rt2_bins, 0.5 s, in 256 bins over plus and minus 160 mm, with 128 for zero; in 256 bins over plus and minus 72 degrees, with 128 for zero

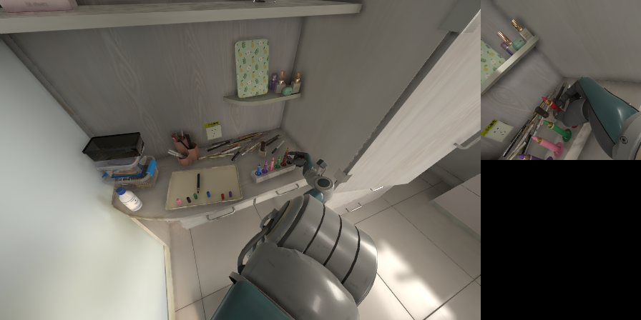R 239 -629 111, 98 -3 -21, -3 -100 0, 1, tips 16 34 125, 16 57 126, 6 44 67, -11 41 59, -21 40 54. Base. Head -53 47. Camera 99 -68 657, 41 -54 -74, -80 -60 0

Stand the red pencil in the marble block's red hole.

0 128 128 123 128 128 128 254 128 128 128 128 128 128 128 128 128 128 128 128 128 128 128 128 128 128 128 128
